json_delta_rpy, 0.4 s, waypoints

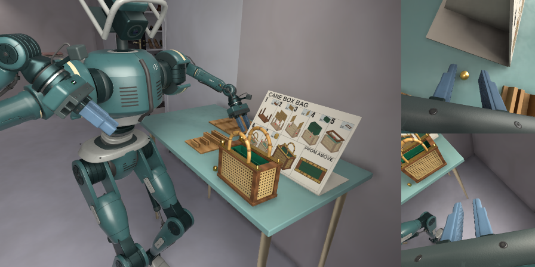R 353 -276 1118, 50 50 -71, 71 -70 1, 17. L 258 514 847, 60 -12 -79, -20 -98 0, 35. Base. Camera 809 -547 1321, -57 72 -40, 78 63 2

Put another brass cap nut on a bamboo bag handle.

{"right": {"position": {"x": 0.0, "y": 0.1, "z": -0.1}}, "left": {"position": {"x": 4.2, "y": -0.1, "z": -49.2}, "rotation": {"roll": 0.1, "pitch": -0.1, "yaw": -0.1}}, "base": {"forward": 0.1, "left": -0.1, "turn_left": 0.0}}
